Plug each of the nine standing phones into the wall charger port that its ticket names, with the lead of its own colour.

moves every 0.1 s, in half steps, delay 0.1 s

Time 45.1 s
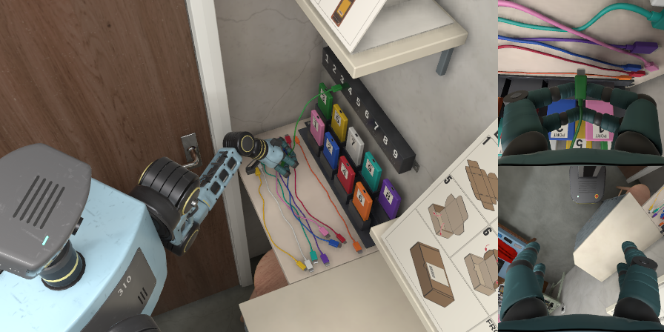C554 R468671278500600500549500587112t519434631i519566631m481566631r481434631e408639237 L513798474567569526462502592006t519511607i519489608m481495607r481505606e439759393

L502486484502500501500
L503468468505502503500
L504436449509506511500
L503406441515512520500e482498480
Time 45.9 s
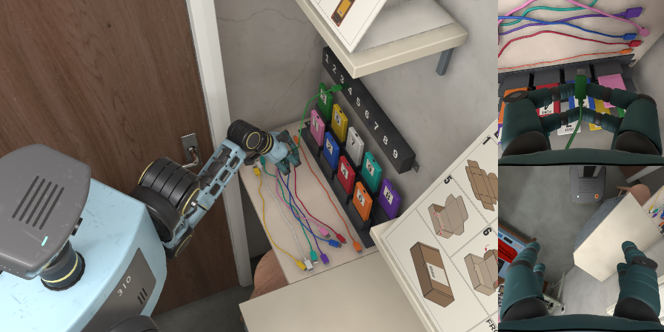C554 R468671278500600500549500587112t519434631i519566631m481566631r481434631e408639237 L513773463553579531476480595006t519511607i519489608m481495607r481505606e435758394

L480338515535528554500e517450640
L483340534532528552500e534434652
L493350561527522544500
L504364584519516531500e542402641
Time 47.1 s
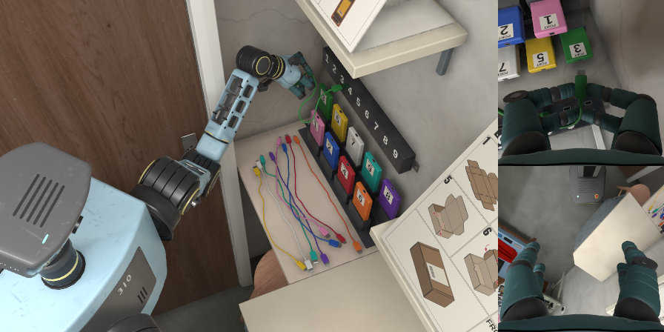C554 R468671278500600500549500587112t519434631i519566631m481566631r481434631e407639237 L527741502569560541465477591006t519511607i519489608m481495607r481505606e453744424

L576556559493478417500e569520456
L573544545495502445500e554488504
L561534529498522472500
L543524519499530487500
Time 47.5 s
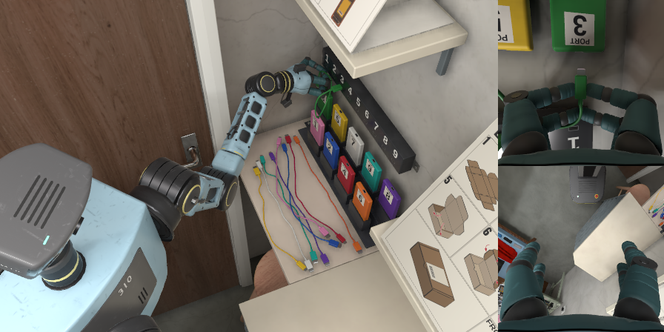C554 R468671278500600500549500587112t519434631i519566631m481566631r481434631e408639237 L540749511584529545453500588006t519511607i519489608m481496606r481505606e463749417

L526514509499524494500
hold
L503502500500506500500
hold
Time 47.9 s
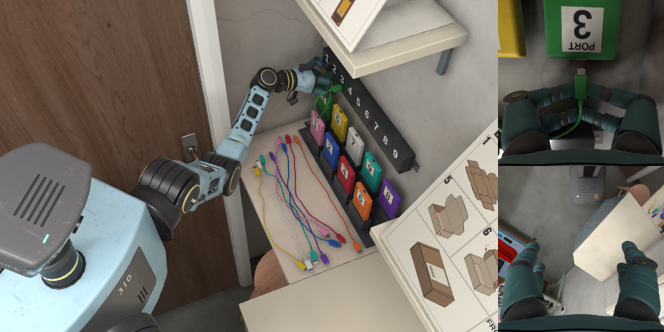C554 R468671279500600499549501587112t519434631i519566631m481566631r481434631e408639237 L545751513590526534464502593006t519511607i519489608m481496606r481505606e466743423

hold
hold
hold
hold
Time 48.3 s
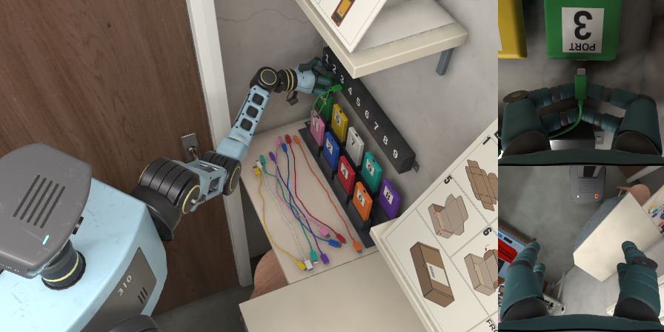C554 R468671278500600500549500587112t519434631i519566631m481566631r481434631e407639237 L545751513591526534465501594006t519511607i519489608m481496606r481505606e465743423

L498498499
hold
L498500499
L498506499
L497510500
hold
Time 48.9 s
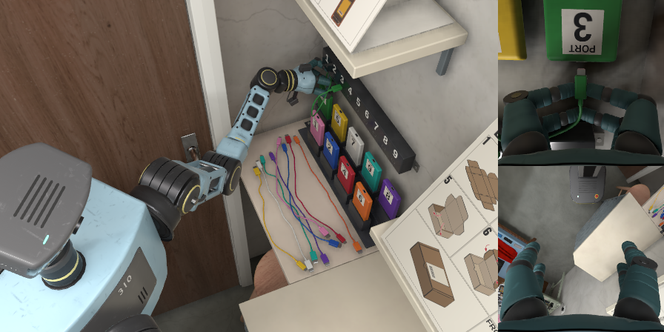C554 R468671278500600500549500587112t519434631i519566631m481566631r481434631e407639237 L545752513591526534465501594006t519511607i519489608m481496606r481505606e466743424

L497506500
L498504499
L498504499
L497504498
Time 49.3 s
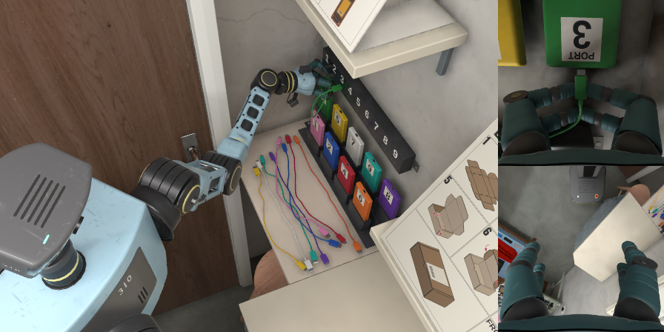C554 R468671278500600500549500587112t519434631i519566631m481566631r481434631e408639237 L545753513591526534465501594006t519511607i519489608m481496606r481505606e466743424

L497508498
L498512499
L500516500
L502518501
